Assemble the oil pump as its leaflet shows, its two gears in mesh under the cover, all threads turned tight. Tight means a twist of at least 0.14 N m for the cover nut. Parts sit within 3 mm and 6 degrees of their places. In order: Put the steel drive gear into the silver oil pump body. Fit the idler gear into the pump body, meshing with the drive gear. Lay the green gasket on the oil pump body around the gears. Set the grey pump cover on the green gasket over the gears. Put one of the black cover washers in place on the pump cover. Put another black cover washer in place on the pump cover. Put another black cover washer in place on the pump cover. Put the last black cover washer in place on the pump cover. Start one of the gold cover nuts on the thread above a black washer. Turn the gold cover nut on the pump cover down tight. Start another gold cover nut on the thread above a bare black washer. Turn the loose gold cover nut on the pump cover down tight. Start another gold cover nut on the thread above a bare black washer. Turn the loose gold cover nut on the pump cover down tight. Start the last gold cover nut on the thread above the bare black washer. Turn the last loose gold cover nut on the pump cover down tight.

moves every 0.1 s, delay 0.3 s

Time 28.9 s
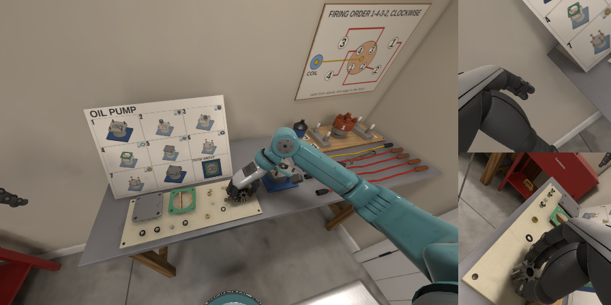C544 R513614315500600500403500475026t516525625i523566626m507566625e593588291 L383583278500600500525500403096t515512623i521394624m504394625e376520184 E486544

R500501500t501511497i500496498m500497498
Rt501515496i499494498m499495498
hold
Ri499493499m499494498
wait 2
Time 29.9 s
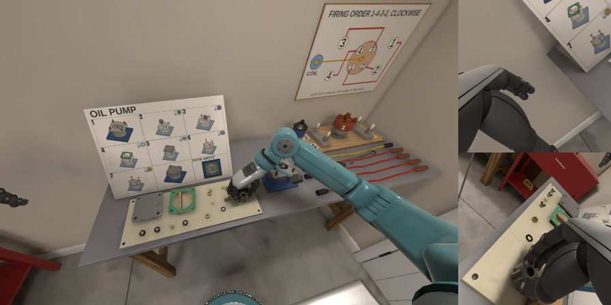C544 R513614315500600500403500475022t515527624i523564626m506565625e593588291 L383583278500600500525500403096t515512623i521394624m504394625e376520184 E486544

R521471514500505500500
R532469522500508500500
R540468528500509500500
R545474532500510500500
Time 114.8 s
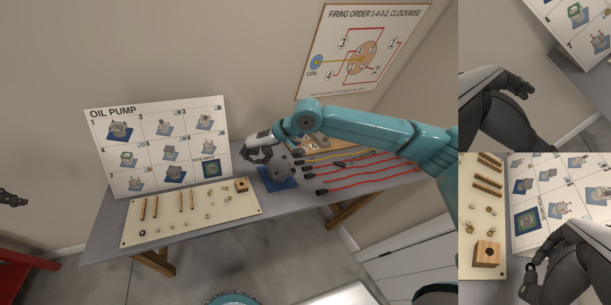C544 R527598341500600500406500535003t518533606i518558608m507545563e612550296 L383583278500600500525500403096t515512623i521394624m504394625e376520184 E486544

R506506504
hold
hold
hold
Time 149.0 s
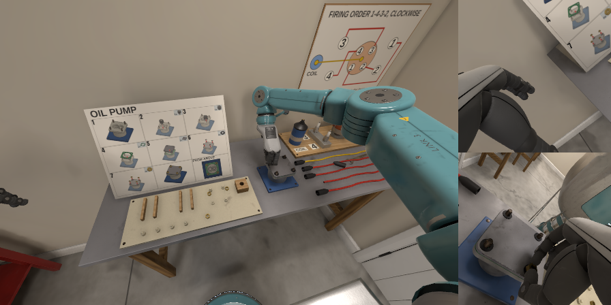C544 R537605346500600500487500401002t518534606i520557608m507544570e578541316 L383583278500600500525500403096t515512623i521394624m504394625e376520184 E486544

R502501501500563501500
R503501501500561501500m500500497e548492470
R503501500500556501500
R502501500500552501500e527484477
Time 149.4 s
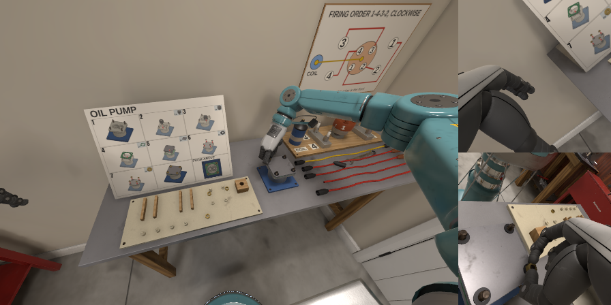C544 R537605347501600501421501438001t517534606i523557608m507544567e594541310 L383583278500600500525500403096t515512623i521394624m504394625e376520184 E486544

R502501499500545501500t502510495m500501498
R502501499500537501500
R501501498500533501500e506493493
R501501498500533500500e506503494
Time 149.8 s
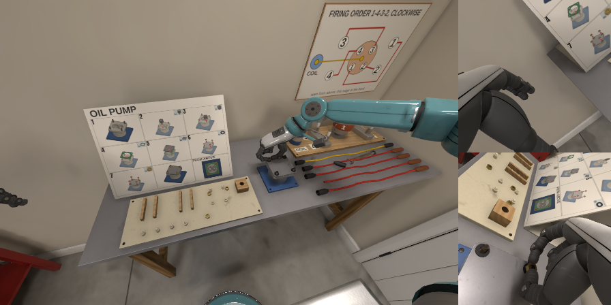C544 R538605347502600500401502515001t518534606i524557608m507544564e610536299 L383583278500600500525500403096t515512623i521394624m504394625e376520184 E486544

R501501498500535500500e507513495
R501501498500537500500t503510494
R500501498500539500500
R500501498500546500500
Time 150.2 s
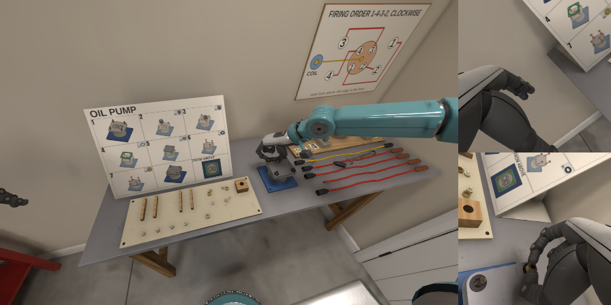C544 R538605347501600500425501566001t517534606i524557608m507545563e614534295 L383583278500600500525500403096t515512623i521394624m504394625e376520184 E486544

R500501498501553500500
R500501498501559500500e465501529
R500500498501561500500
R499500499500562500500t503511495i497488492e450503530
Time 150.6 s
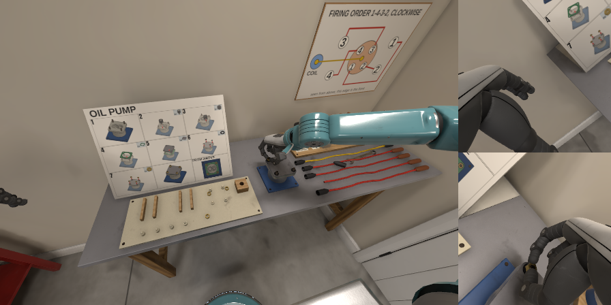C544 R538605346501600499477501597001t518534606i524557608m507545563e609537300 L383582278500600500525500403096t515512623i521394624m504394625e376520184 E486544

R499500499500562500500
R498501499500562499500e450501521
R498501499500562499500t505512494i495488492e448486517
R498501500500562499500e451478512
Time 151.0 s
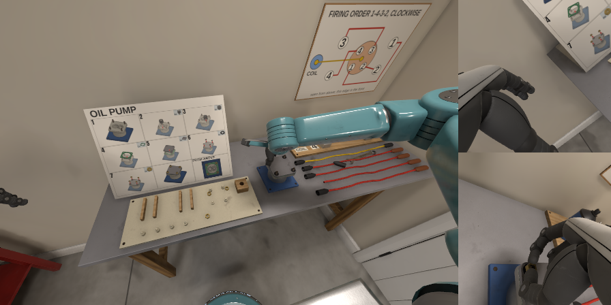C544 R539605346499600499550501586001t518534606i525556608m507545563e595537309 L383583278500600500525500403096t515512623i521394624m504394625e376520184 E486544

R498501500499562499500t505511494e458482507
R498501499500545500500t501505498i502494497e473488503
R499500500500520500500t497500500i507499500
Rt497499500i507500500
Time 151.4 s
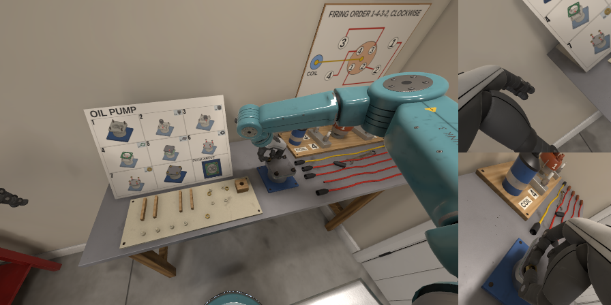C544 R538605345499600500599501515002t519534607i520557608m507545563e576533316 L383583278500600500525500403096t515512623i521394624m504394625e376520184 E486544

Rt498498500i504501499
Rt499497500i501502500
R500501500t500496500i501506500m500500502
Rt500498500i497506500m500499506
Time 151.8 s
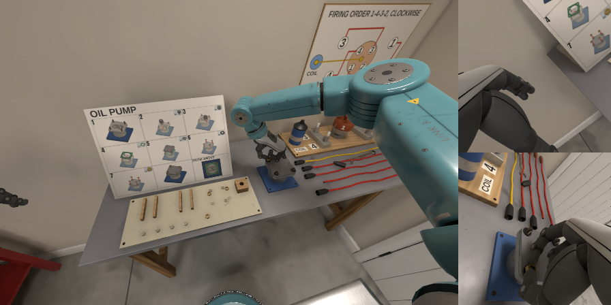C544 R538605345499600500597501475003t518533607i525557608m507545563e569530317 L383583278500600500525500403096t515512623i521394624m504394625e376520184 E486544

R500500500500496500500i495504500
R501500500500476500500t500501500i494502500m500500506
R501500501500453500500i495501500m500500506
R501500501500441500500e524484493
